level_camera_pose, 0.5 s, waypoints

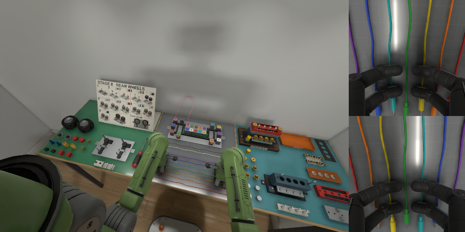R 239 782 245, 0 100 1, 23 -1 97, 11, tips 18 -13 131, 18 14 131, -18 14 131, -18 -14 131. L -72 782 316, 0 100 0, -23 0 -97, 12, tips 18 14 130, 18 -14 130, -18 -14 131, -18 14 131. Base. Camera 1631, 0 75 67, 100 0 0
R560695311500600501523499597011t500500500i500500500m500500500r500500500 L482695329500600500477500403012t500500500i500500500m500500500r500500500 B500500500

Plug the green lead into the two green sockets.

R560696311500600500524500597000t500507500i500492500m500492500r500509500 L482696329501600500477501403012t500499500
